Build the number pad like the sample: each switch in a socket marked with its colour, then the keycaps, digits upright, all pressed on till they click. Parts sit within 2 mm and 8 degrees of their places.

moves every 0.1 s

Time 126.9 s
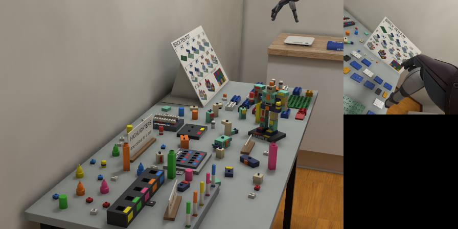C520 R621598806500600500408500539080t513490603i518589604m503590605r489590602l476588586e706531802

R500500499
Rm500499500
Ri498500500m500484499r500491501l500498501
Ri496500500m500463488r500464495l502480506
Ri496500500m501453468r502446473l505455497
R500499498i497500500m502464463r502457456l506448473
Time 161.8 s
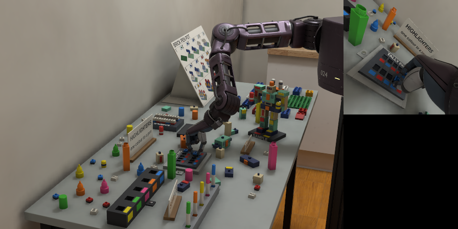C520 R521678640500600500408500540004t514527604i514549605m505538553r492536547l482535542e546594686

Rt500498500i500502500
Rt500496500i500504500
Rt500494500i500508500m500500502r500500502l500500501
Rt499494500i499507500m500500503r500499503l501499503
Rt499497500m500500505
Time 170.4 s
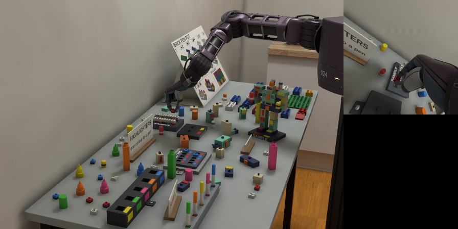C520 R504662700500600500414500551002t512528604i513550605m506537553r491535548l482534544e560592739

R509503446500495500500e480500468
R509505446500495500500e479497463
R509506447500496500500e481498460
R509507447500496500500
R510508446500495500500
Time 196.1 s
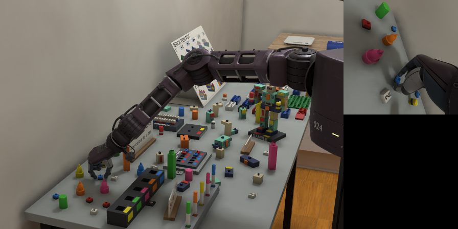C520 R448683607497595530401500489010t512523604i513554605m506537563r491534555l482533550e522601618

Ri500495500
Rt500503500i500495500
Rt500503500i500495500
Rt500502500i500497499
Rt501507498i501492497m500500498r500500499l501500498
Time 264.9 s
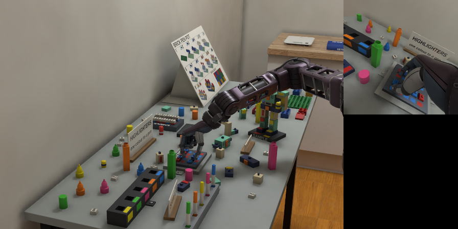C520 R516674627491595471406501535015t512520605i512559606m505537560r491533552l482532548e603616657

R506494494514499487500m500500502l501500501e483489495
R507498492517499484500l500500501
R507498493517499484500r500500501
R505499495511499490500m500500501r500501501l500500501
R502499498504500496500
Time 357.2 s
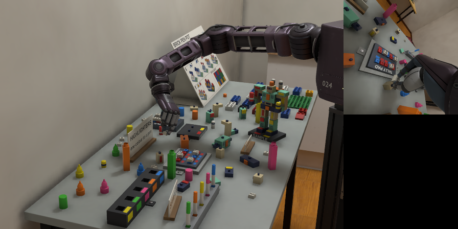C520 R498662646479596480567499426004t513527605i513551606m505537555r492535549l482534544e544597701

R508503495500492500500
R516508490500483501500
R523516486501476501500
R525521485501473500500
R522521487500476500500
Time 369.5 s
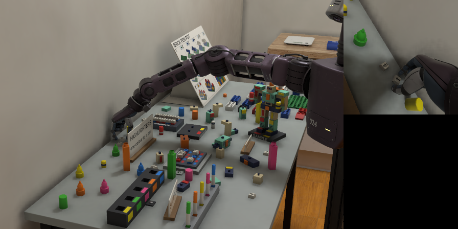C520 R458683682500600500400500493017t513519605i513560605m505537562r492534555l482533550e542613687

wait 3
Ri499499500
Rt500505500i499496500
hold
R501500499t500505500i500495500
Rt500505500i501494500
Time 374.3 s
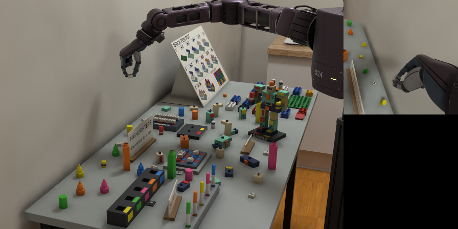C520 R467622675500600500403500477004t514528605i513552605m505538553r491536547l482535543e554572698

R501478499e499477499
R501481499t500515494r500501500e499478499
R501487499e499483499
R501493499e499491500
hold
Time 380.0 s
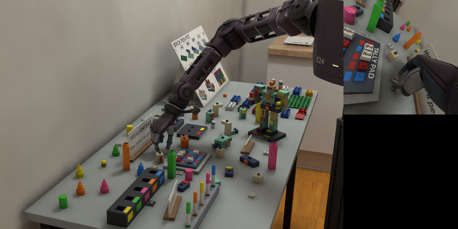C520 R495680654501600500423500436016t513519604i513559605m505536562r492534555l482533550e554591693

R504486490500507500500
R505486487500509500500
R505486486500510500500
R506484482500517500500
R507483476500526500500
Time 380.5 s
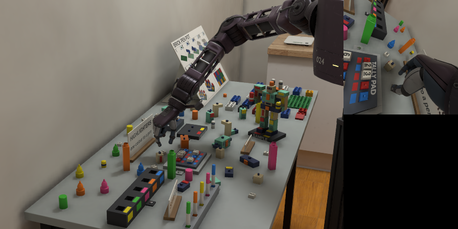C520 R497672648501600500413501452016t513519604i513559605m505536562r492534555l482533550e557589696

R507486475500532501500
R505492479500535501500
R503497487500536501500
R501500495500537500500e495521483
R500502503501536500500e494518483
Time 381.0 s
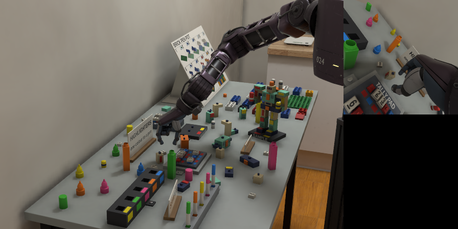C520 R499668639500600499401500512016t513519604i513559605m505536562r492534555l482533550e557600690

R498504510501536500500
R495509518500536500500
R493514525500535499500e488501487
R493514527501530500500e482489491
R493510525501524501500e485488494
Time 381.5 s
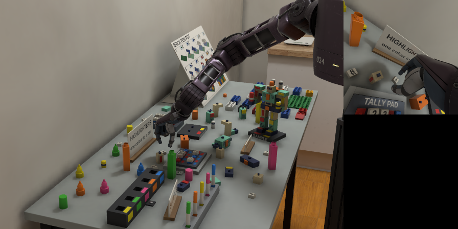C520 R496673648500600499423500564016t513519604i513559605m505536562r492534555l482533550e552603683

R496506516500514500500e493495496
R499502506
hold
R501500499501500500500
hold
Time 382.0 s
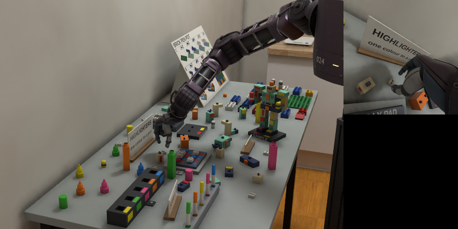C520 R495675653500600500436500577016t513519604i513559605m505536562r492534555l482533550e550602682

hold
R501508500
R501519500
R501521500
R500513499500500500500
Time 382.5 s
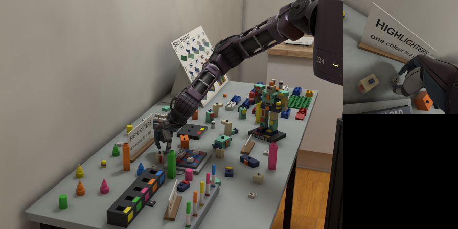C520 R495682654500600500436499577016t513519604i513559605m505536562r492534555l482533550e551605680

R501506499
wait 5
R500500500
hold
hold
Rt500503500
Rt500505500i500497500
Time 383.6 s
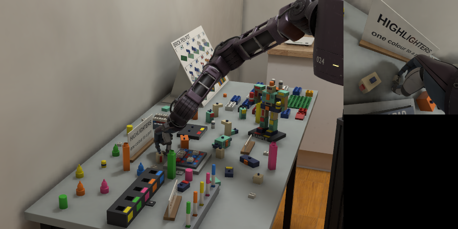C520 R495683654500600500436500577017t513518604i513559605m505536562r492534555l482533550e551606679

hold
Rt500505500
Rt500505500i500497500
hold
Rt500505500i500497501
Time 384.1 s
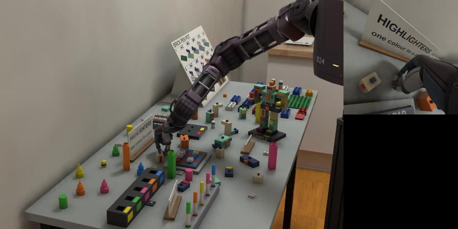C520 R495683654500600500436500577009t513524605i513555605m505536562r492534555l482533550e551606679

Rt500505500i500497501
Rt500506500i500496500
Rt500504500i500495500
Rt500506498i500493498
Rt501511496i502488496m500500498r500500498l500500498
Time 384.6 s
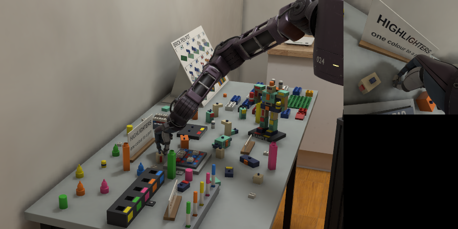C520 R494683654500600500436500577004t513527605i513553606m505536562r492534555l482533550e551606679

Rt502516494i503484494m500500497l501500498
R501499499r500500497
R501495499t501516494i502485494m500500497l501501498
R503488494500496500500m500500497r500500498
R507481486500491500500r500500498l500500498
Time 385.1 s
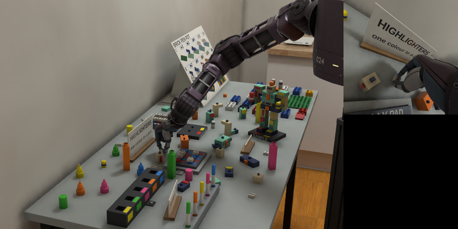C520 R495680652500600500433500574003t512528604i513552605m506536558r492534552l482534546e551605680

R512476477500486500500t502516495m500500497r500500498l500500498
R516475470500482500500e497486508
R519480464500478500500m500500497r500500498l500501498e495488504
R520488461500476500500e496495500
R518498465500479499500
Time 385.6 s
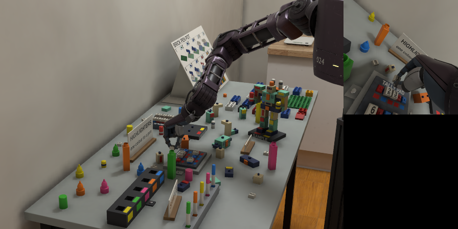C520 R504670635500600501411499545003t512528605i513552605m506536554r492534549l482534544e550600683

R513506475500484499500m500501499r500501499l500501499
R507508486499491500500
R503504494
hold
Rr500501499
hold
R502500500501502500500
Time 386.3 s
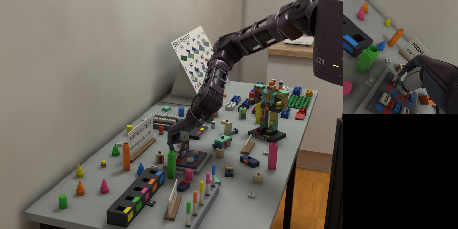C520 R507673630500600500406500535003t512528605i513552605m506537553r492535547l482535543e550602681

R503500499501504500500
R503502499
R502504499500502500500
R501506499
R501506499
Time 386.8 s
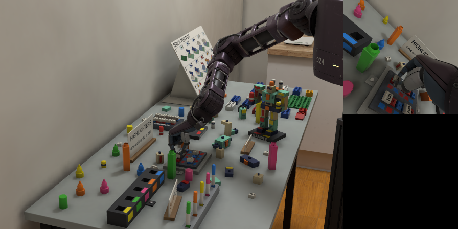C520 R507674630500600500408500539003t512528605i513552605m506537553r492535547l482535543e550604680

R501504500
R500502500
R500501500
hold
R501500499
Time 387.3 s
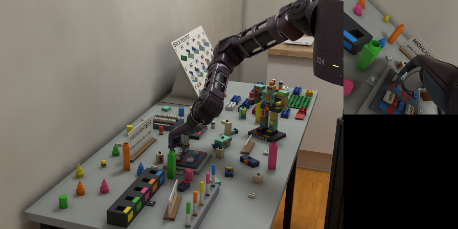C520 R507676630500600500408500539003t512528605i513552605m506537553r492535547l482535543e550605680

hold
Rt502515495i502487496r500501499
Rt501507498i501494498
Rt500499500i500501500r500499500
Rt500497500i500502500r500499501
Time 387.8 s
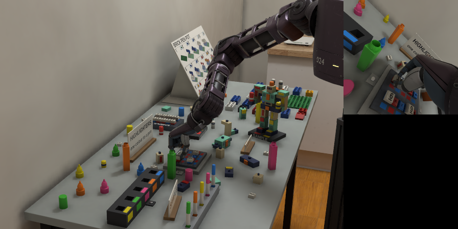C520 R507676630500600500408500539005t512528605i513553605m506537553r492536547l482535543e550605680

Rt500495500i500504500
Rt500491500i500508500m500499502r500500502l500500501
Rt500493500i500506500m500500505r500499503l500500503
Ri500503500m500500506l500499503
Rm500500505r500499505l501498504
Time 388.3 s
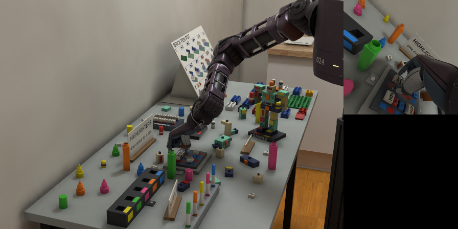C520 R507676630500600500408500539017t512519605i513560605m506537557r492534550l482535545e550605680

Rm500500504l500499503
Rm500500503
R501494500r500500502l500500501
R501486500t501501500l501499502e494487503
R503486499499499496500e492483504
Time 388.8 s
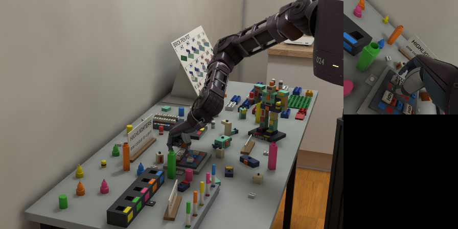C520 R507674630500600500408500539017t512518605i513560605m506537562r492534554l482533549e549603680

R505493497497498491500
R508499496495498488500
R508499496495498488500
R506500497496498492500
R503500498498499496500
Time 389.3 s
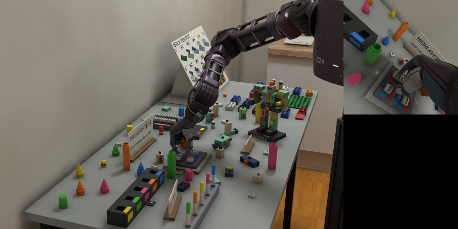C520 R511672629517598494408518535017t513519605i513560605m506537562r492534555l482533550e548598682

R501502499
R501503500
R501506500
R501509500
R502513499
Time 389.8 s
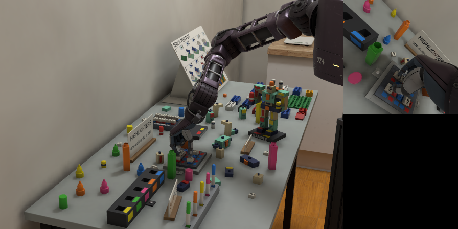C520 R511673629517598493408519535016t513519605i513558605m506537562r492534555l482533550e548599682

R503516499
R504516499
Ri499506502
Ri499508503
R506514498i499510504
Ri499511504
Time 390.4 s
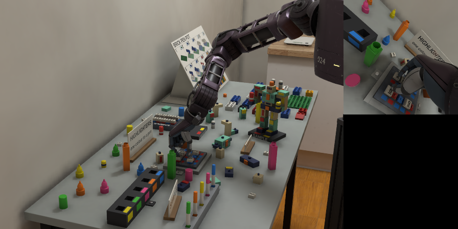C520 R510674629515599493408517535013t513519605i513554603m506537562r492534555l482533550e548600682

R504506499i499513504
R502496499501499497500i499514503
R504489496504493504500i499513502
R510483490507483515500i499511501
R518480483506474515500i500497499
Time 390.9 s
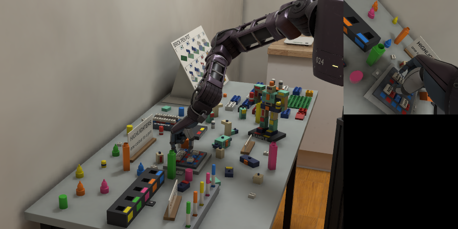C520 R511671628511599498405512529020t513519605i512567607m506537562r492534555l482533550e548599683

R522481479504468508500i500493499e501490507
R522482478504464502500i501492499
R522483478504464500500i500496499
R522483478503464500500
R522483479503464501500
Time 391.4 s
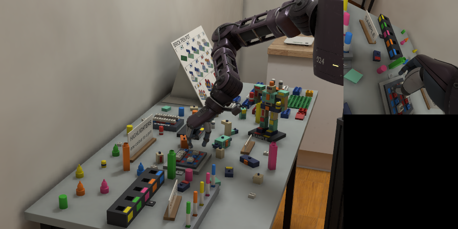C520 R522660617497600508407501463016t513519605i513560605m506537562r492534555l482533550e549594686

R523482479503464502500
R523482478503463502500
R522484478502463502500
R521486479502464503500e494488499
R522491479502464503500e492491496
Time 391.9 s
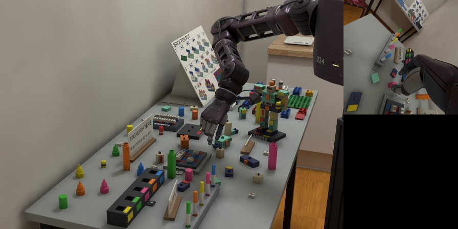C520 R533652607489599508444500417016t513519605i512560605m506537562r492534555l482533550e547588687

R523498479501464503500e492496492
R523509479501464503500e490500489
R522518480500464503500
R521523479500463502500
R521525479500464500500
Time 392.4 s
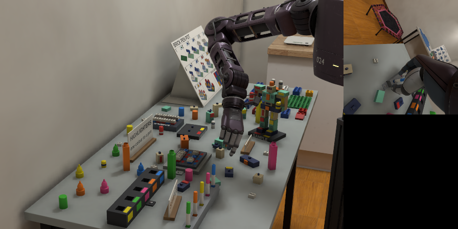C520 R545657595480598498514500401016t513519605i512560605m506537562r492534555l482533550e541588679

R522525479501464497500
R521525480502464495500
R516522482504469494500e471479436
R511518485505475494500e480484443
R511515487506479494500e492502460
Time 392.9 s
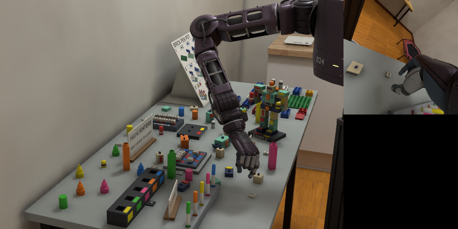C520 R554669585491599493566501425016t513519605i512560605m506537562r492534555l482533550e528582652

R513514488506480494500
R514515489506481494500
R510512491504486496500
hold
hold
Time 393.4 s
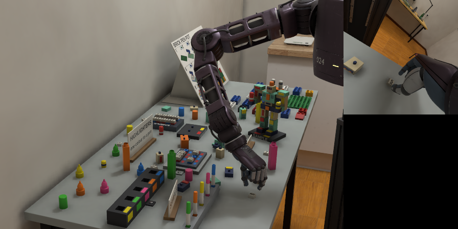C520 R559676580500600500584500446016t513519605i512560605m506537562r492534555l482533550e529590641

R502499500500500500500
hold
R501506500
R501518500500499500500
R501522501
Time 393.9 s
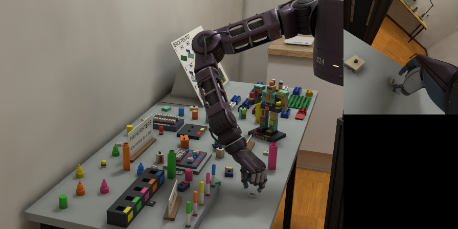C520 R559677581500600500584500446016t513519605i512560605m506537562r492534555l482533550e530593641

R501516500
R501508500
hold
Rt499500500
hold
hold
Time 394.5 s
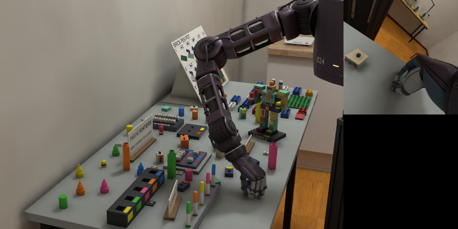C520 R559683581500600500584500446016t513519605i512560605m506537562r492534555l482533550e531597640

Rt499505500i500495500
hold
Rt499506500i500495500
Rt500506499i501495500
Rt500507499i501495500
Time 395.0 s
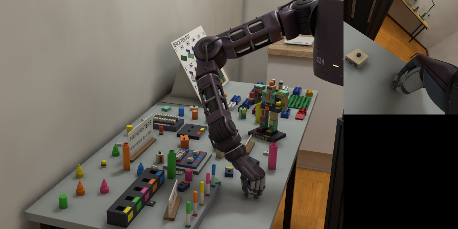C520 R559683581500600500584500446009t513523605i513553605m506537562r492534555l482533550e531596640

Rt500507499i501495500
Rt500505500i500495500
Rt500504499i500495499
Rt501510497i501490496m500500498r500500498l500500498
Rt502515495i503486494m500500497
R501499500r500500497
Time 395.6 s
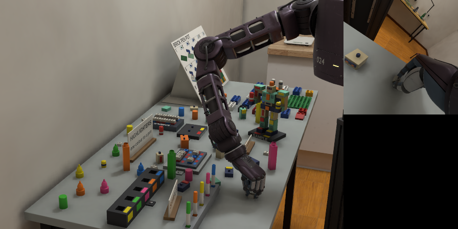C520 R559683581501600500584500446005t513526605i513550605m506537560r492534554l482533549e531597640

R501495500t502516495i503486495m500500497l501500498
R499490504499505501500r500500498e496489507
R494486511496513504500i501486495m500500497r500500498l501500498
R491485517494519506500e497480533
R490484518494522506500m500500497r500500498l500500498e500482537
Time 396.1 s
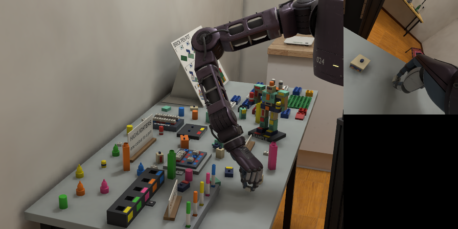C520 R557678585495600496575501434004t512527604i514550605m506537556r492533551l483533546e529590648

R492483517494522506500e508494545
R492481517494524506500e522510560
R487479522496529506500m500501498r499501498l500501499
R481477527498535505500
R479476528499537503500
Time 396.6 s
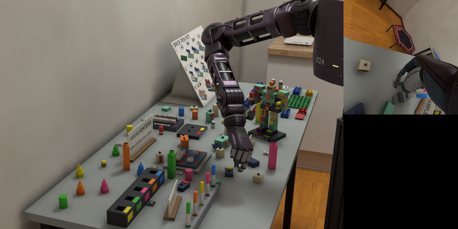C520 R550667596482598494534500406005t512527604i513550605m506538553r492534548l482533544e541592678

R479479528500537500500
R480487527500536497500t503515495r500501499l500501499
R480495526500536495500
R480502527499536494500
R480506527498537494500
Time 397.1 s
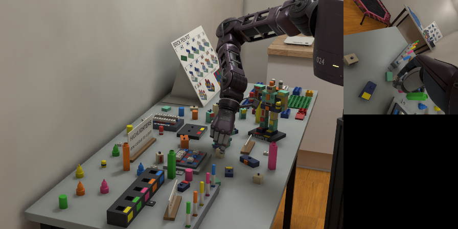C520 R539662611487599504469500405005t514527604i513550605m506538553r492535547l482535543e553590693

R480507527497536494500
R480507527496536495500
R480507528496536495500
R481507528496536496500
R480507528497537498500
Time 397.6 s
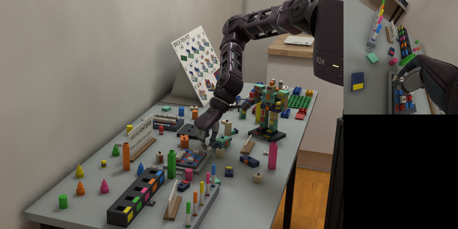C520 R529666627500600502417501444005t514527604i513550605m506538553r492535547l482535543e559589697

R481507528498537500500e501501500
R481507527499537501500
R480507527500537500500
R480509528501537500500
R483510525501533500500
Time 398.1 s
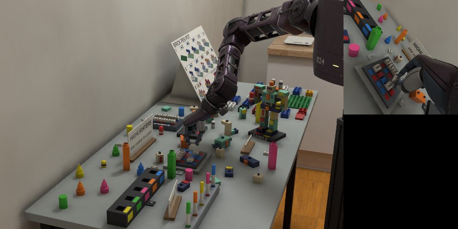C520 R518670642500600500400500508005t514527604i513550605m506538553r492535547l482535543e559592696

R487509519500526500500e496507493
R492507512500517500500e496504495
hold
R500501500t500515495r500501500
hold
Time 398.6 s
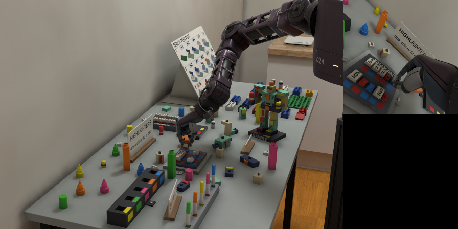C520 R514673648500600500406500535005t514527604i513550605m506538553r492535547l482535543e558594694

R500500499
R500501499
R500504500
R500505500
R500505499
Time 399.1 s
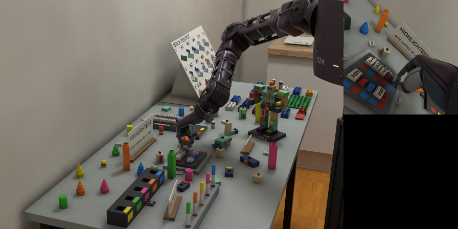C520 R514674648500600500406500535004t512527604i513550605m506538553r492536547l482535543e558595694

R500505499501500501500
hold
R501502500
hold
hold
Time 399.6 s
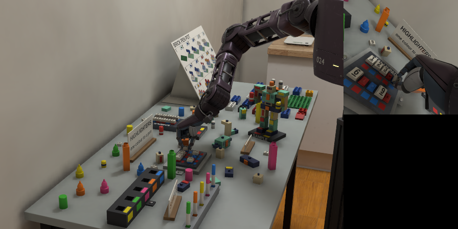C520 R514676648499600501406499535004t512527604i513550605m506538553r492536547l482535543e558596693

R500500499
Rt502515495
Rt501508498i501492498
Rt500501500i500499500
Rt500498500i500502500
